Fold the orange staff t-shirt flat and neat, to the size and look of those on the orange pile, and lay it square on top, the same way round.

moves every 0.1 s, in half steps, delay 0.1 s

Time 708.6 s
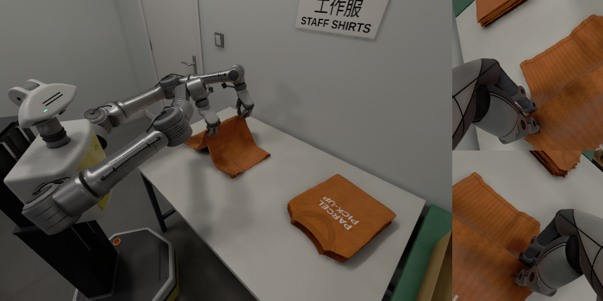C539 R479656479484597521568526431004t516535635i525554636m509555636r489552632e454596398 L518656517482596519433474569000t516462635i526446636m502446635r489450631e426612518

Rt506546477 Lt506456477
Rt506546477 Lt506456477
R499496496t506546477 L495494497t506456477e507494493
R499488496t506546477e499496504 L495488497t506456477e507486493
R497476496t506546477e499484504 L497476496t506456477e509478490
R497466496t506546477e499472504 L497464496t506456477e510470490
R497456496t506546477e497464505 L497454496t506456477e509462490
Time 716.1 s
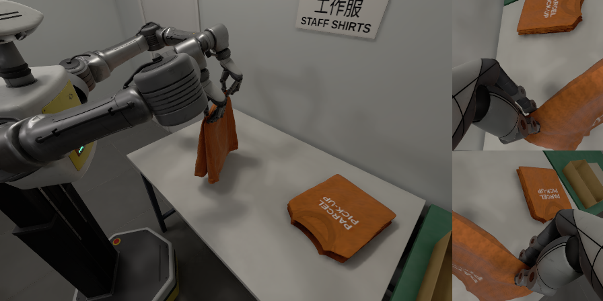C539 R484605428473596508593529475003t516535635i525554636m509555636r489552632e474540340 L499605480472596507408472526000t516462635i526446636m502446635r489450631e413556529

R506498442500482502500t506546477 L473498448500482502500t506456477
R506498442500480502500t506545477 L475498447500482502500t506456477
R507498444500482502500t506545477 L473496448500482502500t506456477
R507496446500482502500t506545477 L473496450500482502500t506456477
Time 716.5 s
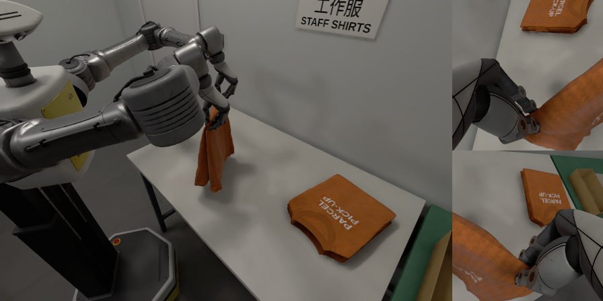C539 R486605416471596505595529487003t516536635i525554636m509555636r489552632e474542327 L493605470471596504405471513000t516462635i526446636m502446635r489450631e414555528

R505496448498482502500t506545477 L473496450500484500500t506456477e516488485
R506498450498484500500t506545477 L473498452500484500500t506456477
R504498455500484500500t506545477 L476496453500484502500t506456477
R505498457500484502500t506545477 L476496455500486502500t506456477
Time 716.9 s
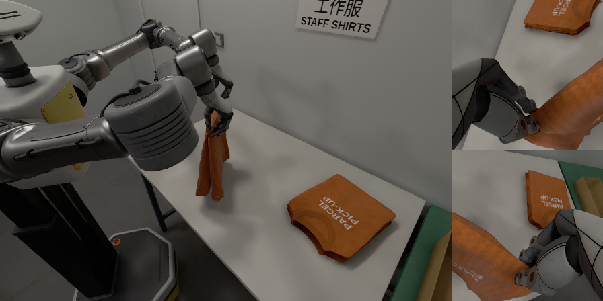C539 R488605405470595500595530499003t516536635i525554636m509555636r489552632e472543315 L488605460471596500404471501000t516462635i526446636m502446635r489450631e416553525

R505498459500486502500t506545477 L478498457500486502500t506456477
R505498461500486500500t506545477 L479498459500486500500t506456477
R504498465500486500500t506545478 L481498463500488500500t506456477
R502498467500488500500t506545478 L480496465500490500500t506456477
